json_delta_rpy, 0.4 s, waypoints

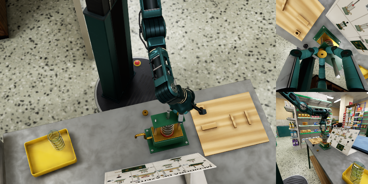R 414 -376 225, 0 -1 -100, -66 -75 0, 25, tips 0 -21 151, 18 10 152, -18 11 152. Base. Camera 599 -1050 1668, -23 42 -88, 90 42 -4

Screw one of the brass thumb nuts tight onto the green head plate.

{"arm": {"position": {"x": 1.3, "y": 1.1, "z": 1.6}, "rotation": {"roll": 0.6, "pitch": 0.0, "yaw": 23.5}, "grip": 0.09, "thumb": {"thumb_x": 0.0, "thumb_y": 5.5, "thumb_z": -1.5}, "index": {"index_x": -9.5, "index_y": -5.0, "index_z": -3.9}, "middle": {"middle_x": 8.9, "middle_y": -5.1, "middle_z": -3.8}}}
